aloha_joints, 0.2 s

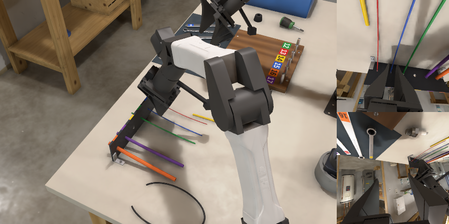R joints 5 8 106 24 54 -35, 481 -182 129, 49 63 -60, -81 59 -3, 75. L joints 32 34 80 47 108 36, 470 80 40, 43 10 -90, -13 99 4, 18. Camera 56 643 780, 39 -56 -73, -83 -56 -2
[0.553, 0.590, 1.389, 0.820, 1.885, 0.621, 0.24, 0.092, 0.138, 1.851, 0.419, 0.946, -0.614, 1.00]

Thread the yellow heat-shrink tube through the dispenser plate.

[0.612, 0.556, 1.393, 0.890, 1.887, 0.683, 0.24, 0.092, 0.138, 1.851, 0.419, 0.946, -0.614, 1.00]
